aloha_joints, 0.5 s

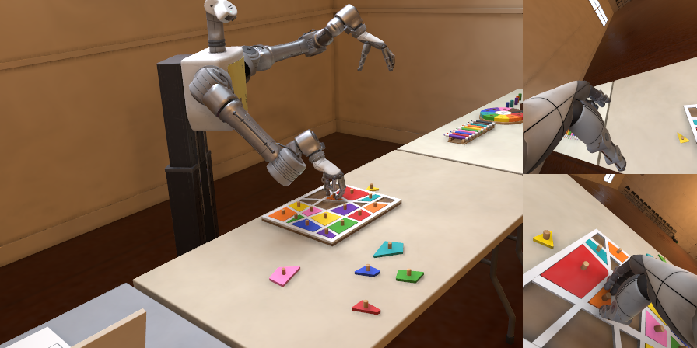R joints 46 22 -89 111 15 -109 126, 482 -13 37, 0 0 -100, 88 -48 0, 30, tips 14 26 134, 25 73 135, 7 70 135, -11 44 70. L joints 68 70 -41 124 69 -92 64, 625 266 476, 0 0 -100, -100 0 0, 104, tips 9 10 133, 25 -112 135, 7 -113 135, -11 -113 131. Torso joints 763. Base. Camera 740 -1994 892, -25 90 -35, 97 24 -7
[1.194, 1.227, -0.722, 2.159, 1.202, -1.603, 1.118, 1.00, 0.009, 0.010, 0.133, 0.025, -0.112, 0.135, 0.007, -0.113, 0.135, -0.011, -0.113, 0.131, 0.798, 0.376, -1.551, 1.932, 0.254, -1.894, 2.200, 0.29, 0.014, 0.026, 0.134, 0.025, 0.073, 0.135, 0.007, 0.070, 0.135, -0.011, 0.044, 0.070, 0.763, 0.000, 0.000, 0.000]

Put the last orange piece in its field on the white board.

[1.194, 1.226, -0.722, 2.159, 1.202, -1.604, 1.119, 1.00, 0.009, 0.010, 0.133, 0.025, -0.112, 0.135, 0.007, -0.113, 0.135, -0.011, -0.113, 0.131, 0.808, 0.396, -1.516, 1.990, 0.271, -1.939, 2.181, 0.23, 0.016, 0.031, 0.134, 0.025, 0.072, 0.135, 0.007, 0.071, 0.136, -0.011, 0.044, 0.072, 0.763, 0.000, 0.000, 0.000]
